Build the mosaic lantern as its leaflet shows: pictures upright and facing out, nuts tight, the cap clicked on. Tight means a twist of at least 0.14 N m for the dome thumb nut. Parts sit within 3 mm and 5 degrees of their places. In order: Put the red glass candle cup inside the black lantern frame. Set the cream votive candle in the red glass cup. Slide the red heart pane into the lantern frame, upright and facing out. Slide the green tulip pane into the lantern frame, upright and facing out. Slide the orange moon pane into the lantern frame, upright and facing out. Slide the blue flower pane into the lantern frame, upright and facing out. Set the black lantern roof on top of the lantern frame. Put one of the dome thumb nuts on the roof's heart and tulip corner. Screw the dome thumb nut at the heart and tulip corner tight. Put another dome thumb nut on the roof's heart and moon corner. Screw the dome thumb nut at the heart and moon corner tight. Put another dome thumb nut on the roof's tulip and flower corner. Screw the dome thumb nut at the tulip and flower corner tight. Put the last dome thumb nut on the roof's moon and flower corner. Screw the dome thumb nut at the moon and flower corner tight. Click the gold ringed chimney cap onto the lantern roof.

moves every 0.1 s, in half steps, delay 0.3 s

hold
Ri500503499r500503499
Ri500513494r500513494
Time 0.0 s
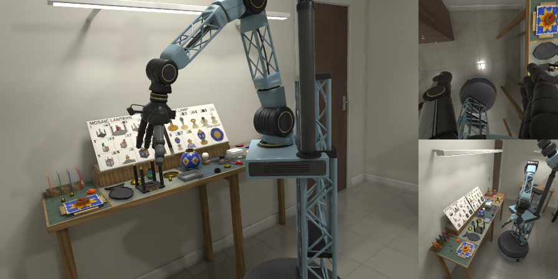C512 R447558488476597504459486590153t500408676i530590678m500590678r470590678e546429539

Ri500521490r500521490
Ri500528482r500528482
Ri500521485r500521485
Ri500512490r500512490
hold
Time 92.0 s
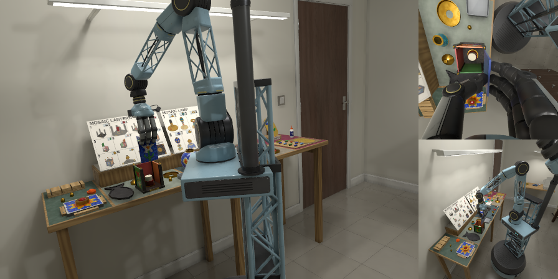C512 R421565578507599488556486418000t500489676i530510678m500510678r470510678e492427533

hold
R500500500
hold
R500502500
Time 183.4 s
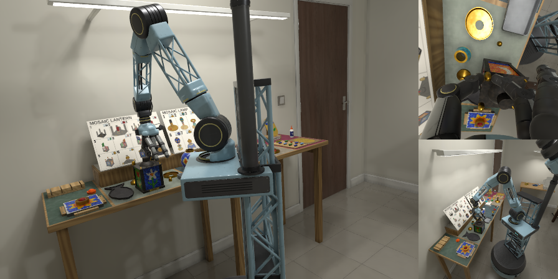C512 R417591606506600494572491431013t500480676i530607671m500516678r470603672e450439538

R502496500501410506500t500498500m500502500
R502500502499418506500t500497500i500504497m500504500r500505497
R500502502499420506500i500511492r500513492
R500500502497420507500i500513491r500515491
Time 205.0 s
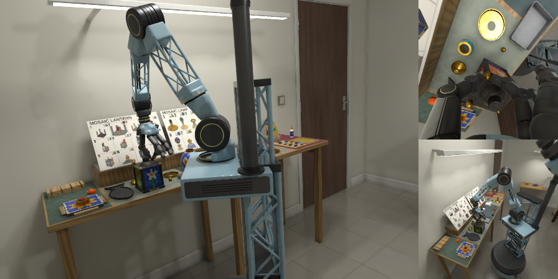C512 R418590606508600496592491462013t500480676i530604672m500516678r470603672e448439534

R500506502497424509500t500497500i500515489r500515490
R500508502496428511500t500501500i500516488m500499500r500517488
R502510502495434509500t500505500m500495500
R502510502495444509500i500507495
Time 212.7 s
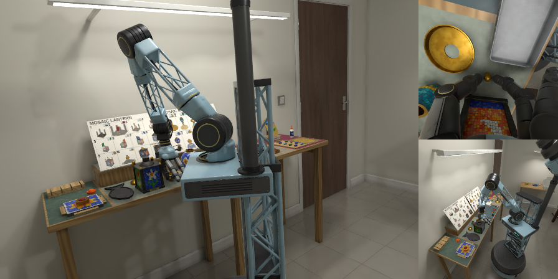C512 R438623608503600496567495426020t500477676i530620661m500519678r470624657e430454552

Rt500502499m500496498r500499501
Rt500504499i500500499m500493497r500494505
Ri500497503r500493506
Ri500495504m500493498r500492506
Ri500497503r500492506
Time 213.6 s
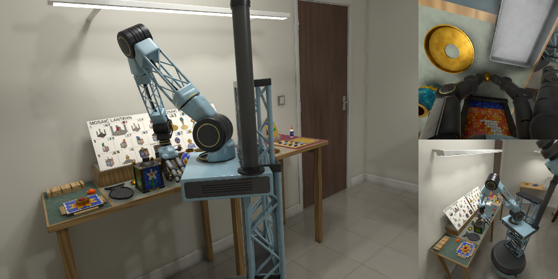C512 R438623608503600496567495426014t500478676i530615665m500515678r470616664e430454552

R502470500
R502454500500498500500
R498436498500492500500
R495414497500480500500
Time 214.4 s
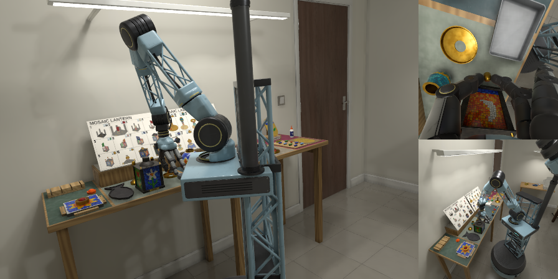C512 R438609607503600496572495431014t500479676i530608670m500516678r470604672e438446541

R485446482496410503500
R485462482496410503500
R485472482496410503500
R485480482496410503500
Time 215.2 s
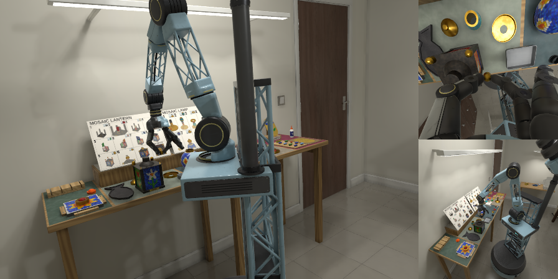C512 R432582600504600496590498544014t500479676i530608670m500516678r470603672e471430532

R485490482496412503500
R487490482496412503500
R487492480497412505500
R487492480497412505500
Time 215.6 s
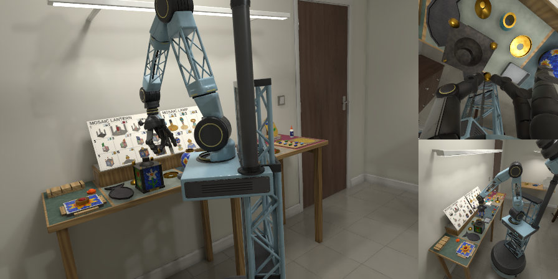C512 R429580596503600496543502590014t500479676i530608670m500516678r470603672e476429532

R487490482497412505500
R485490482497410505500
R485490482496410503500
R487490480496412503500
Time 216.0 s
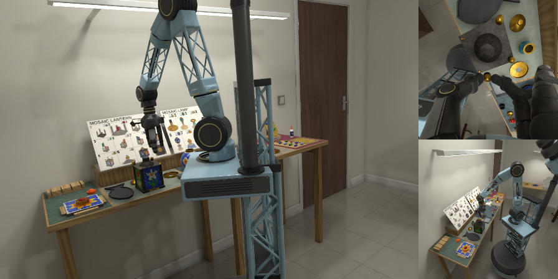C512 R427578592504600496477505597014t500479676i530608670m500516678r470603672e479428532

R487490480497412505500
R487490482497412505500
R485490482497410505500
R485492482497410505500
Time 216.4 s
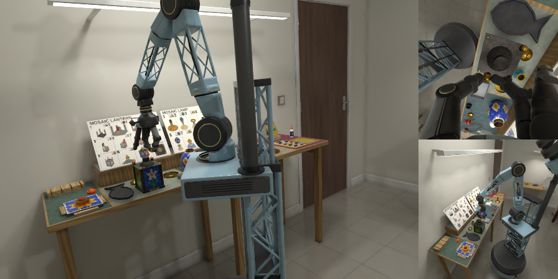C512 R423576588504600495421506561014t500479676i530608670m500516678r470603672e482428531

R487490482497412505500
R487490482499412504500
R487492482499412504500
R487492480496412503500
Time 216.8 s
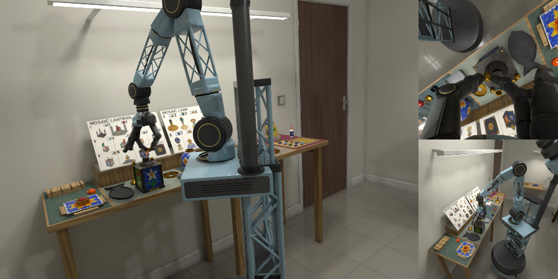C512 R420574584503600495400503498014t500479676i530608670m500516678r470603672e484428530

R485492482496410503500
R485496482497410505500
R487498480497412505500
R487502482499414504500
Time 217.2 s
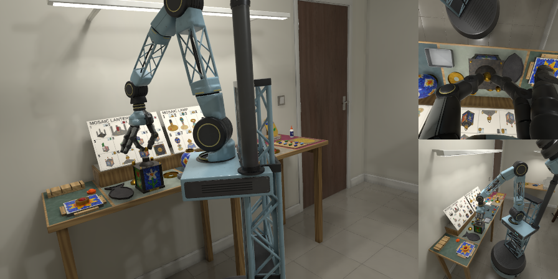C512 R417572579503600495423500437014t500479676i530608670m500516678r470603672e485427529

R487508482499416504500
R487516482497416505500
R487526484497418505500
R490546485499426504500
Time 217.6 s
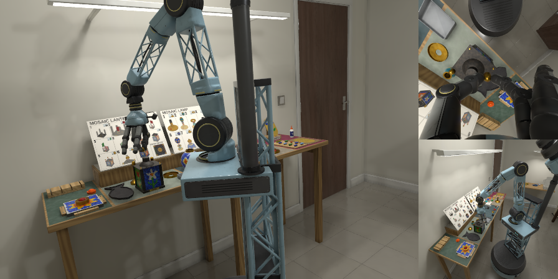C512 R414572576503600495479496402014t500479676i530608670m500516678r470603672e485427529

R490560487499442504500
R495558493500468502500
R500542498500488500500
R500520498
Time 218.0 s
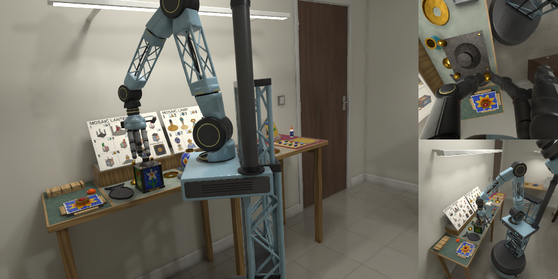C512 R412578572503600495539494408014t500479676i530608670m500516678r470603672e480428530

hold
R500500500
hold
R500502502
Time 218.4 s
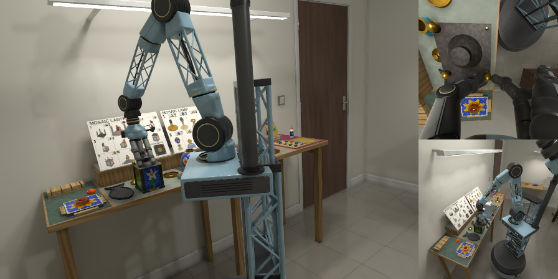C512 R411587571504600495552494415014t500479676i530608670m500516678r470603672e472430533

R500508500
R500514500500498502500
R500518500
R502516500500500500500
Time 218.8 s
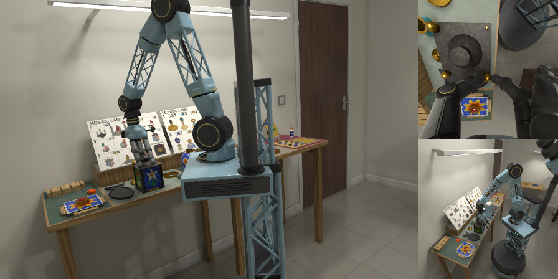C512 R411588571504600495552494415014t500479676i530608670m500516678r470603672e472430533

hold
hold
R500502500502532502500
R500504500507564503500
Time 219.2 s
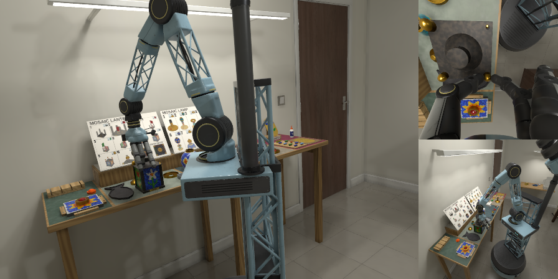C512 R411591571503600495553494415013t500479675i530608670m500516678r470603672e470431534

R500502498508576501500
R500502498506574501500
R498504500506574501500
R500504500504580501500
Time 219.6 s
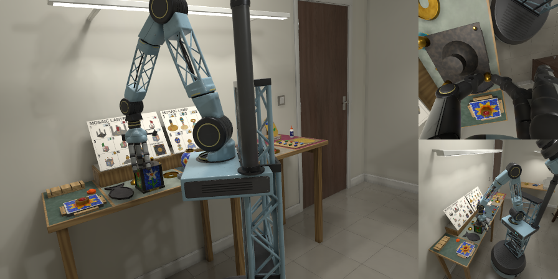C512 R411591571501600498525498403013t500479675i530608670m500516678r470603672e470431533

R500504500500586500500
R500502502496592501500e486504486
R500502502494598503500
R500502500495602505500
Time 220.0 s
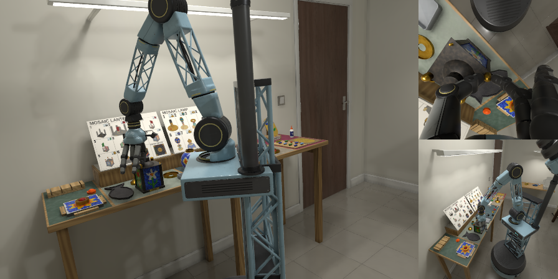C512 R411591571500600501467501406014t500479675i530608670m500516678r470603672e470430530

R500500502497600507500
R500500500497594507500
R502500500497590507500
R500500500499584506500
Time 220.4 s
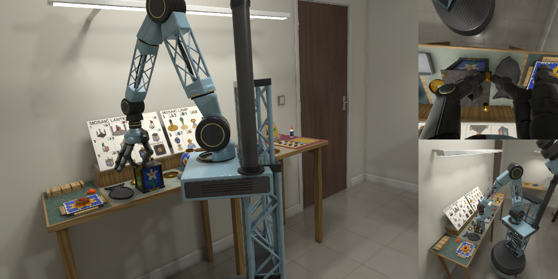C512 R411591571498600499412497452014t500479675i530608670m500516678r470603672e469431528

R500500500501580504500
R500500500501578504500
R500500500500576502500
R500500500500574502500e488502474
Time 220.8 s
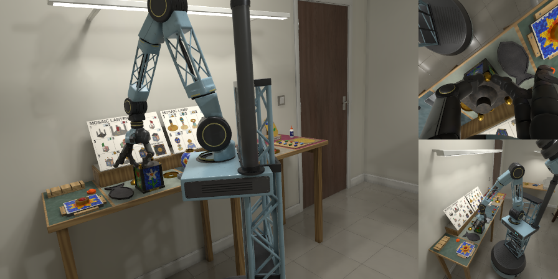C512 R411591571493600501402493516014t500479675i530608670m500516678r470603672e470430526

R498500498500576500500
R498500498500576500500
R500500500500578500500
R500500500500582500500
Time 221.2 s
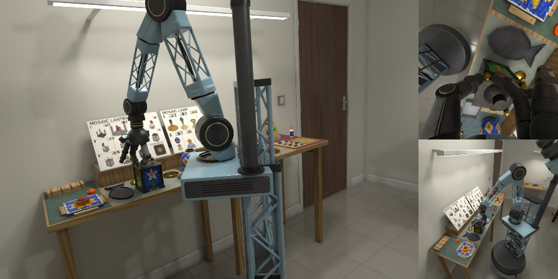C512 R411591571494600506426492567014t500479675i530608670m500516678r470603672e469430522

R500502500500584500500
R498502500500588500500
R500500500500594500500e455522444
R500500500500598498500
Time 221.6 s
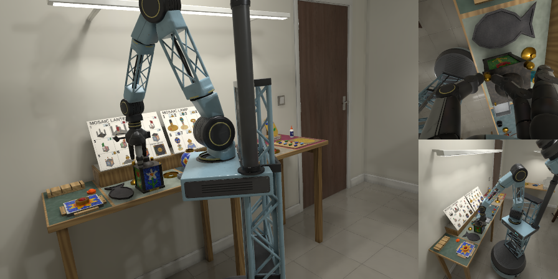C512 R411591572498600508478492597014t500479675i530608670m500516678r470603672e465432515

R498500500500604498500
R500502500500610500500
R500502500500612500500
R500500500500612500500
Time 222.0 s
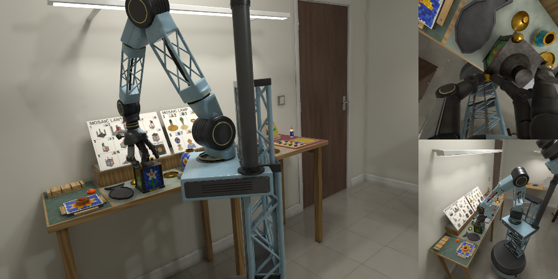C512 R411591571505600507548491588013t500479675i530608670m500516678r470603672e456436504

R498500500500612500500
R500502500500612502500
R500502500501612504500
R500502500501610506500
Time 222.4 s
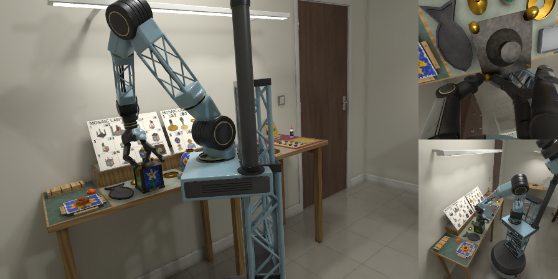C512 R411591571508600502597491522013t500479675i530608670m500516678r470603672e442445491

R502502500503606508500
R502504500505600507500
R500504498505592505500e466556451
R500504500503574504500
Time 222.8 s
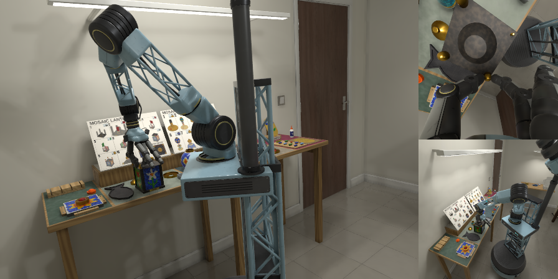C512 R411591571504600498581495442013t500480675i530608670m500516678r470603672e431456480

R500504500502530502500
R500502500500484498500t500502499i500503498m500495498r500499500
R500498502495440497500t500501500i500501499m500498500r500499500
R500494502493410495500t500499500i500501500m500501500r500501500
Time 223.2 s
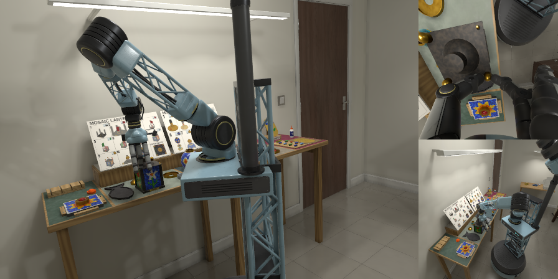C512 R411591571500600500533500406013t500480675i530608670m500516678r470603672e425467470

R501492504495394495500r500501500
R500490502497388492500t500499500i500501499m500501500
R500492500497388492500t500498500
R500496500499388494500t500497500i500504497m500504500r500506496
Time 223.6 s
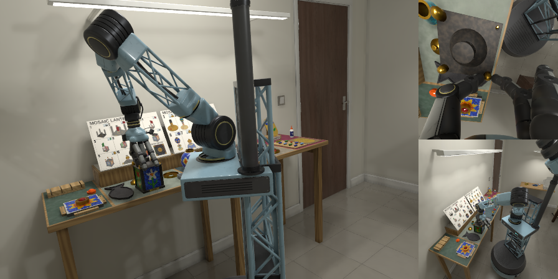C512 R411590571503600497574496433015t500479675i530607671m500517678r470604672e428460476

R500498500500388498500i500511492m500505500r500513491
R500500498500388500500t500499501i500513490r500515489
R500500500502388500500i500512491m500502500r500514490
R500500500502388500500i500507494r500510493
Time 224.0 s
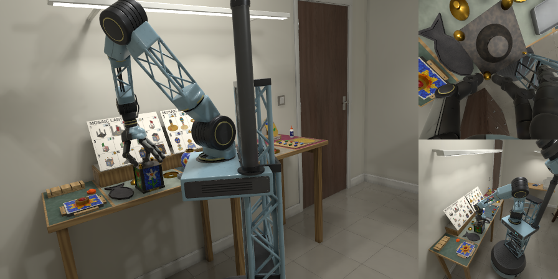C512 R411589571509600501599491511018t500477675i530610669m500518678r470606671e439449486

R502500498500390500500i500504496r500506495
R502500500500392500500i500502498
R500498502500398502500i500502498r500502498
R500498500500406502500r500503497
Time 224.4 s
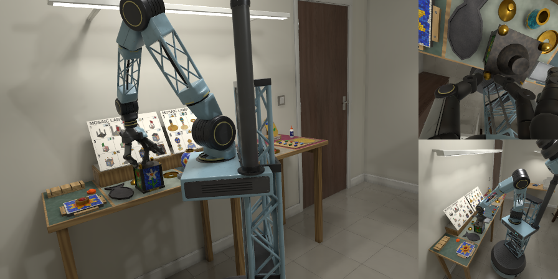C512 R411589571506600507556491582022t500476676i530622659m500521678r470623658e452438499

R502500500500412500500r500503497
R500500500500416500500r500505496
R500500500500418500500
R502500500500422500500r500505496
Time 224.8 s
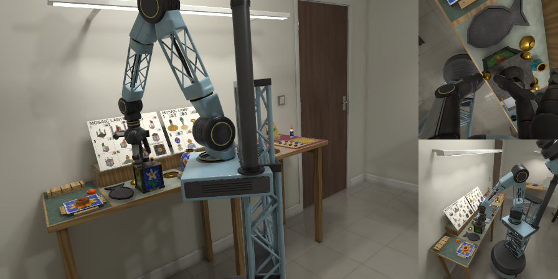C512 R411589572499600509485491598022t500476676i530624657m500521678r470621660e464432512

R502500500500426500500r500504496
R500500500500428500500r500502498
R500498502500428500500
R500500500500426498500
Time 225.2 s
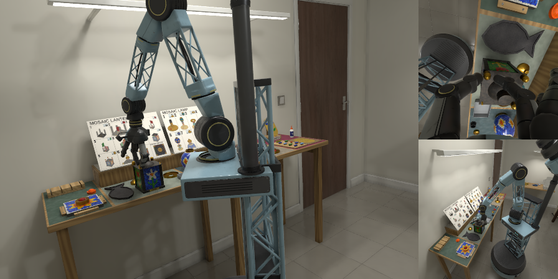C512 R411589571495600506431492572022t500476676i530624657m500521678r470624658e470430520

R500500500499424496500
R498500500499424496500
R498500500499420496500
R500502500499416494500
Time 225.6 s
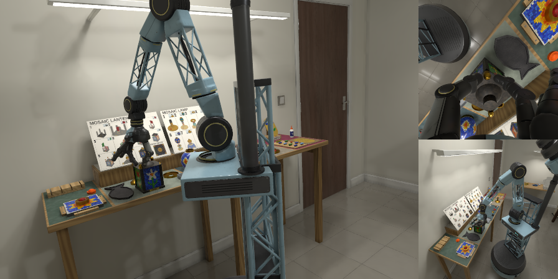C512 R411589571493600502403493524022t500476676i530625657m500521678r470625657e473429524

R500502500503410493500
R500502500505406493500e488504502
R500500498505404493500
R500502498503406495500
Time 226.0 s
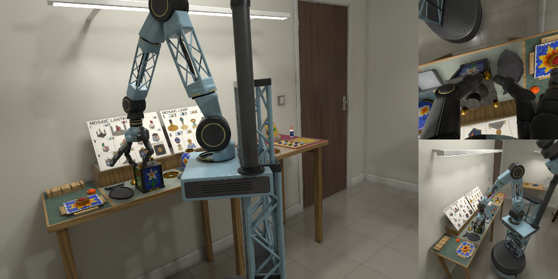C512 R411589571497600498407496463022t500476676i530625657m500521678r470625657e471430527

R500502500504408497500
R502500500502410500500
R502498498500414500500
R502500500500418500500
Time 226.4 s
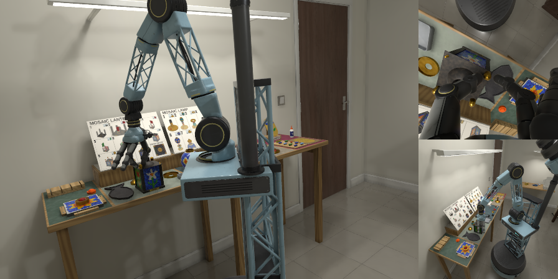C512 R411590571501600500455501411022t500476676i530625657m500521678r470625657e470430528

R500504500498422498500
R500506500496424499500
R500506502496428499500t500504500m500497500
R500506502496436499500t500506500m500494500
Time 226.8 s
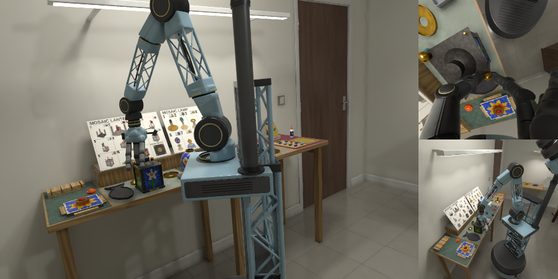C512 R411590571500600501517501402022t500476676i530625657m500521678r470625657e472430530

R500506500498452498500
R498504500498476498500t500501500m500494500
Rt500502499m500498499
R502502498500500500500t500505498i500497503m500493497r500496503
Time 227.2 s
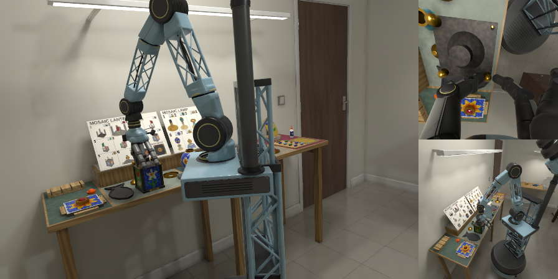C512 R411591571502600498563497423016t500479676i530625657m500518678r470625657e470431533

Rt500507498i500493506m500493497r500493506
R500502500502512500500t500506498i500493506r500493506
R500502500502542502500i500492506r500492506
R500502498505568503500i500492506r500492506
